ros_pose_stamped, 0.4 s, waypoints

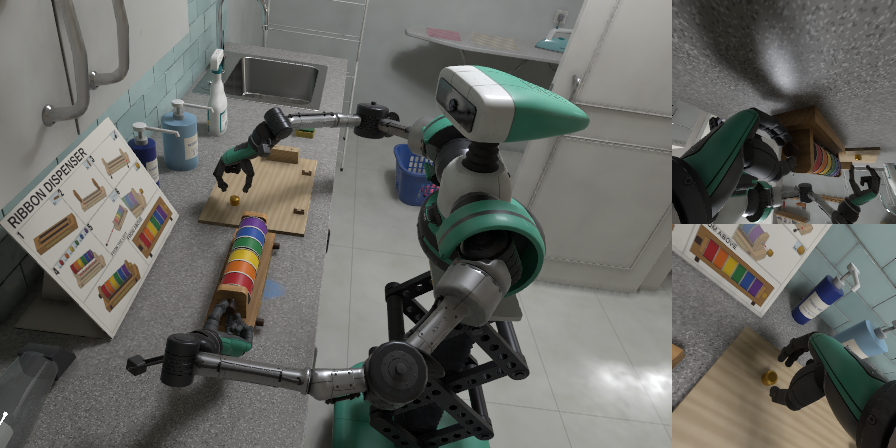R 603 -195 976, 0 0 -100, 100 1 0, 40, tips 15 19 124, 24 74 125, 6 74 125, -10 40 66, -21 39 60. L 519 266 986, 2 -100 0, 44 1 90, 25, tips 15 -27 124, 23 -66 125, 6 -67 126, -10 -40 66, -21 -39 60. Base. Camera 370 937 1725, -4 -81 -59, -99 -5 13
right_pose: {position: {x: 0.6026, y: -0.1952, z: 0.9760}, orientation: {x: -0.705, y: -0.710, z: 0.000, w: 0.001}}
right_gripper: {position: 0.0401}
right_thumb: {thumb_x: 0.0151, thumb_y: 0.0192, thumb_z: 0.1242}
right_index: {index_x: 0.0237, index_y: 0.0743, index_z: 0.1252}
right_middle: {middle_x: 0.0063, middle_y: 0.0743, middle_z: 0.1250}
right_ring: {ring_x: -0.0098, ring_y: 0.0403, ring_z: 0.0663}
right_little: {little_x: -0.0213, little_y: 0.0393, little_z: 0.0598}
left_pose: {position: {x: 0.5191, y: 0.2661, z: 0.9857}, orientation: {x: 0.687, y: 0.166, z: -0.155, w: 0.690}}
left_gripper: {position: 0.0246}
left_thumb: {thumb_x: 0.0146, thumb_y: -0.0270, thumb_z: 0.1241}
left_index: {index_x: 0.0231, index_y: -0.0663, index_z: 0.1255}
left_middle: {middle_x: 0.0064, middle_y: -0.0669, middle_z: 0.1257}
left_ring: {ring_x: -0.0098, ring_y: -0.0404, ring_z: 0.0658}
left_little: {little_x: -0.0210, little_y: -0.0393, little_z: 0.0599}
base: {forward: 0.0000, left: 0.0000, turn_left: 0.000}

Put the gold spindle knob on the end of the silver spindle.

right_pose: {position: {x: 0.6024, y: -0.1946, z: 0.9765}, orientation: {x: -0.705, y: -0.709, z: 0.000, w: 0.001}}
right_gripper: {position: 0.0406}
right_thumb: {thumb_x: 0.0153, thumb_y: 0.0189, thumb_z: 0.1242}
right_index: {index_x: 0.0237, index_y: 0.0745, index_z: 0.1252}
right_middle: {middle_x: 0.0063, middle_y: 0.0746, middle_z: 0.1250}
right_ring: {ring_x: -0.0099, ring_y: 0.0403, ring_z: 0.0658}
right_little: {little_x: -0.0207, little_y: 0.0395, little_z: 0.0594}
left_pose: {position: {x: 0.5196, y: 0.2585, z: 0.9854}, orientation: {x: 0.675, y: 0.213, z: -0.209, w: 0.675}}
left_gripper: {position: 0.0251}
left_thumb: {thumb_x: 0.0139, thumb_y: -0.0268, thumb_z: 0.1242}
left_index: {index_x: 0.0234, index_y: -0.0660, index_z: 0.1255}
left_middle: {middle_x: 0.0064, middle_y: -0.0668, middle_z: 0.1257}
left_ring: {ring_x: -0.0098, ring_y: -0.0404, ring_z: 0.0654}
left_little: {little_x: -0.0216, little_y: -0.0392, little_z: 0.0598}
